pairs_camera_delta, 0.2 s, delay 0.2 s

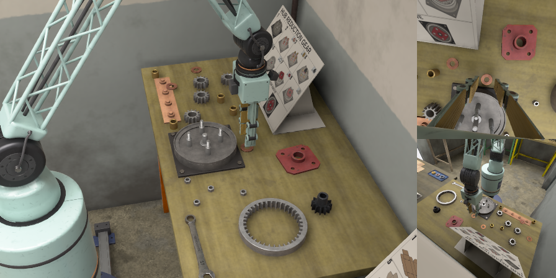R 124 -17 1674, 1 76 65, 21 63 -74, 50. Camera 1938, -1 -76 -65

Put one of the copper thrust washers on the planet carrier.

position x=+0 y=+6 z=+4 rotation rx=+0.0 ry=+0.1 rz=-0.2 grip=+1
